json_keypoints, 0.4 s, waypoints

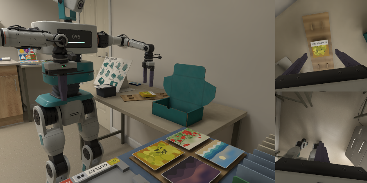R 309 -170 154, 0 0 -100, 0 -100 0, 0. L 224 529 112, 1 0 -100, 87 -50 1, 124. Base. Camera 1130 -545 415, -66 70 -26, 72 69 2
{"right": {"points": [309.3, -169.2, 274.3, 309.3, -159.5, 154.3, 309.3, -179.5, 154.3]}, "left": {"points": [223.8, 529.4, 232.0, 287.1, 493.2, 112.5, 161.8, 565.0, 111.6]}, "base": [0.0, 0.0, 0.000]}

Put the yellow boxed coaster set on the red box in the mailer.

{"right": {"points": [309.6, -169.3, 274.0, 309.6, -159.6, 153.9, 309.6, -179.6, 154.0]}, "left": {"points": [222.3, 531.8, 213.8, 285.2, 496.1, 93.9, 160.0, 568.2, 93.7]}, "base": [0.0, 0.1, 0.000]}
